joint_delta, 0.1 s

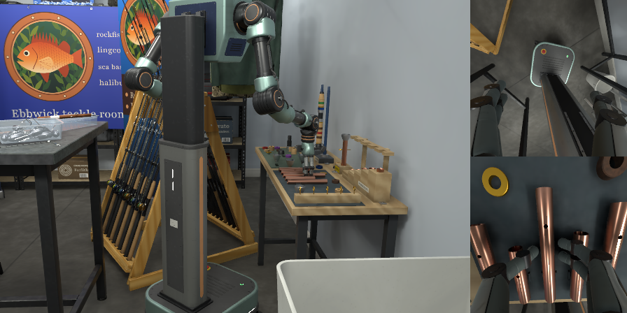R joints -13 15 88 14 -75 136, 329 -330 19, 0 0 -100, -72 -69 0, 30, tips 0 -24 145, 12 23 147, -12 23 146. L joints -46 0 126 12 -86 97, 145 192 114, -10 -20 -97, 15 -97 19, 126, tips 0 75 145, 12 -74 147, -12 -74 147. Torso joints 905. Base. Camera -1236 -1199 496, 75 62 -22, 64 -77 1

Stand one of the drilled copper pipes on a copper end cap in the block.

R498501499503503499492t500504500i500495500m500497500 L500500501500499500500 B500500500
